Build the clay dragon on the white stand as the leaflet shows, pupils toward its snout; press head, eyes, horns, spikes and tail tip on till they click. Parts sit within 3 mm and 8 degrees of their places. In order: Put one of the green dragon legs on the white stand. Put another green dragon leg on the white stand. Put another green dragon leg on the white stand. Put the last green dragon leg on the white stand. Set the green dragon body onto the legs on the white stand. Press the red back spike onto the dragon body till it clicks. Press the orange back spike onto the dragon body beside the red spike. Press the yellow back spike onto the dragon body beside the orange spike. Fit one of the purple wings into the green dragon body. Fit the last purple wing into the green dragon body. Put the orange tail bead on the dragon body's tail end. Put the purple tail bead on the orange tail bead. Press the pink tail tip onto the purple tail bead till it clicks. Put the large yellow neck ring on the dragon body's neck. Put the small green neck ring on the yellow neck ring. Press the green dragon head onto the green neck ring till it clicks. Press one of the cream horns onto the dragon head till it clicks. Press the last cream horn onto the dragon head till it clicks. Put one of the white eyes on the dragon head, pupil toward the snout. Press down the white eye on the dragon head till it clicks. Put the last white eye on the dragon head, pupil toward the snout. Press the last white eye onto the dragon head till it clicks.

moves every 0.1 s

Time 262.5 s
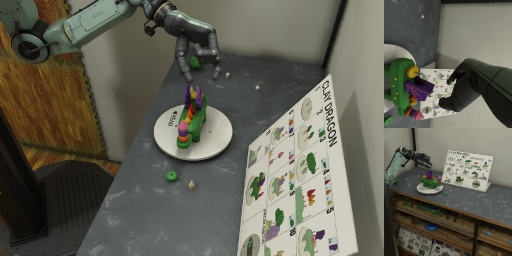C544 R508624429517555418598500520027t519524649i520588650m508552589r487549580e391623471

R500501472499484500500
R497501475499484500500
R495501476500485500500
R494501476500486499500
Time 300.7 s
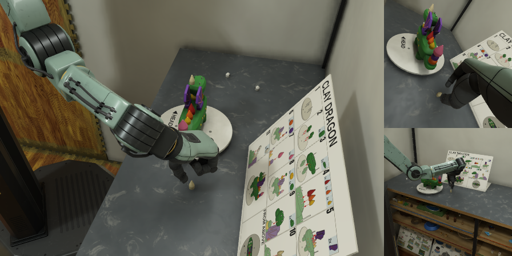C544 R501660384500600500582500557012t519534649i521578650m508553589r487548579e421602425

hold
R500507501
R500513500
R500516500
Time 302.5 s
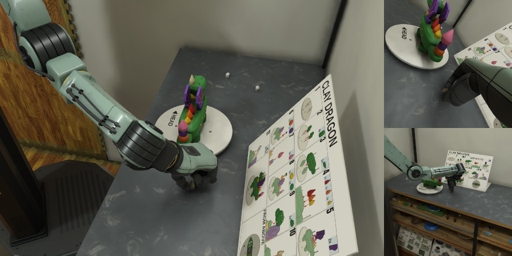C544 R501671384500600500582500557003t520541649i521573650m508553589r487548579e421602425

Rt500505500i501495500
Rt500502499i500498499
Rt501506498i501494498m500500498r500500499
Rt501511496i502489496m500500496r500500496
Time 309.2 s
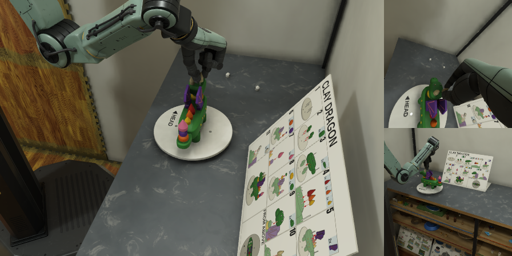C544 R508629438501600500576499566000t520544649i521570650m508554576r487552568e420612449

R500505501
R500505500
R500504500
R500503500
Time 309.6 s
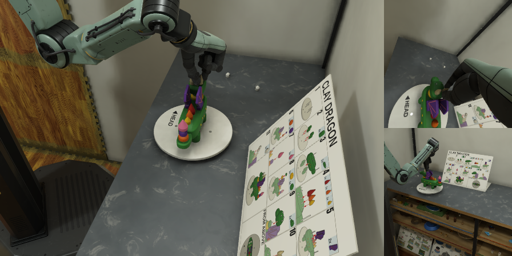C544 R507631438501600500576499565000t520544649i521570650m508554576r487552568e419612450

R500501500
hold
hold
R500502500t502515495i502485495
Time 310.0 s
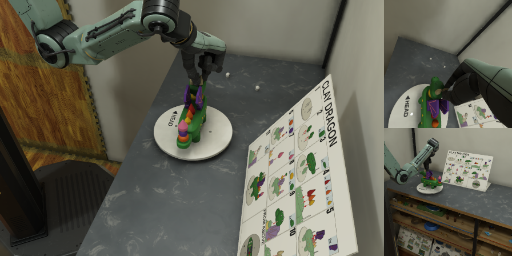C544 R507631438501600500576499566000t520544649i521570650m508554576r487552568e419612450

R500504500t502516495i503485495
R500506500i503484495
R500507500
R500508500500500500500i502484494
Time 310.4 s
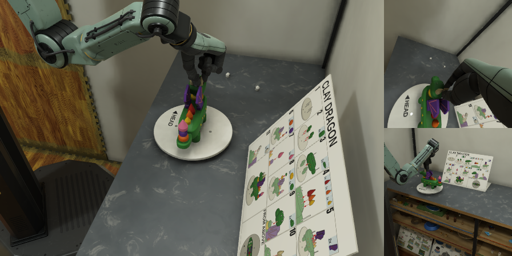C544 R508632438502600500576498566000t520544649i522569650m508554576r487552568e419613450

R500510500
hold
hold
R500506501
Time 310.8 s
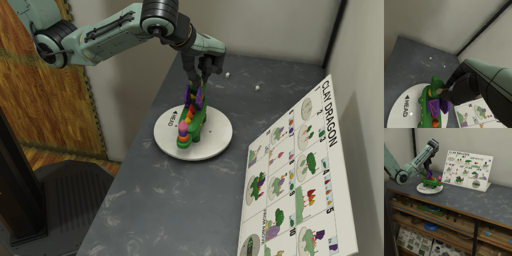C544 R508632438502600500575498566000t519544649i522569650m508554576r487552568e419613450

R500503501
R500501500
R500499500
hold
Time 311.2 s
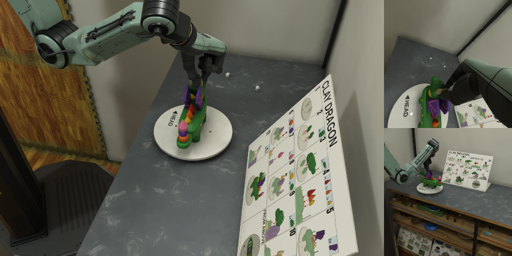C544 R508632438502600500576498566000t520544649i522569650m508554576r487552568e419613450

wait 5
R500499500t500508498i501492498
Rt500499500i500499500
Ri500501500
hold
Rt500500499
Rt500499500i500501500
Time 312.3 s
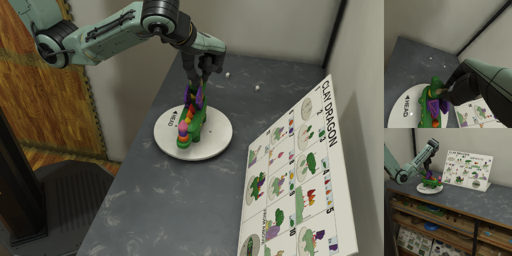C544 R508632438502600500576498566002t519542649i521571650m508554576r487552568e419613450

Rt500495500i499505500m500500501r500500501
Rt500492500i499509499m500501504r500498505
Rt500494500i499506500m500498508r500497508
Rm500499505r500497508
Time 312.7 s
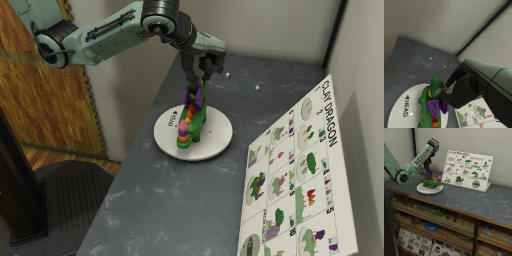C544 R508632438502600500576498565012t519535649i521578650m508554581r487550573e419613450

Rm500497506r500499506
Rm500498505
Rm500499504r500500502
Rm500501502
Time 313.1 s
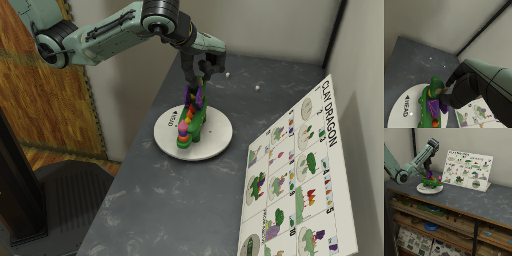C544 R508632438502600500576498566012t519534649i520579650m508551588r487548579e419613450

Rm500501502
hold
Rm499501502
hold
R500493501
R500480501
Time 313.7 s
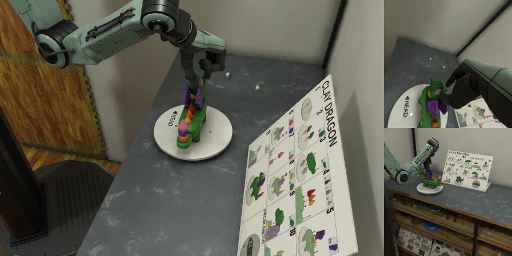C544 R507629438502600500576498566012t519534649i520579650m508552590r487548579e419612450

R508475508
R522479521
R533492530
R537507534
